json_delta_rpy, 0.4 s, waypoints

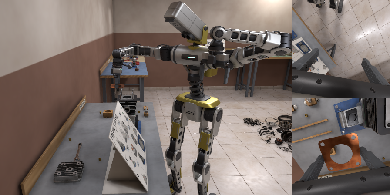R 344 -410 1033, 3 -4 -100, 74 68 0, 92. L 330 270 1183, 0 0 -100, 0 100 0, 110. Base. Camera 1298 727 1431, -70 -64 -32, -68 74 0

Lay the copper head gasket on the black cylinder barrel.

{"right": {"position": {"x": 64.5, "y": 118.8, "z": 46.4}, "rotation": {"roll": 1.5, "pitch": 1.2, "yaw": 1.6}, "grip": 0.74}, "left": {"position": {"x": 0.1, "y": 0.2, "z": -0.2}}, "base": {"forward": -0.1, "left": 0.0, "turn_left": 0.0}}
